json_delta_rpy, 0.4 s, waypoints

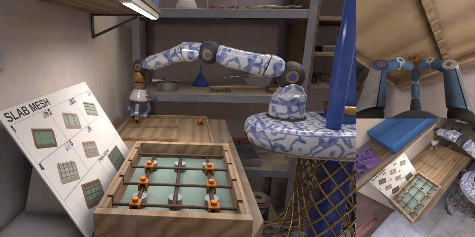R 711 -157 31, 9 -3 -100, 85 52 6, 8, tips 0 -13 132, 11 6 132, -10 5 132. Base. Camera 453 1145 390, 5 -96 -26, -100 -5 1

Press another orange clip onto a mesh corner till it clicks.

{"arm": {"position": {"x": -1.7, "y": 1.5, "z": 15.9}, "grip": 0.05, "thumb": {"thumb_x": 0.0, "thumb_y": 17.9, "thumb_z": -14.3}, "index": {"index_x": -24.0, "index_y": -14.0, "index_z": -25.0}, "middle": {"middle_x": 23.0, "middle_y": -13.0, "middle_z": -24.0}}, "base": {"forward": 0.0, "left": -0.1, "turn_left": 0.0}}
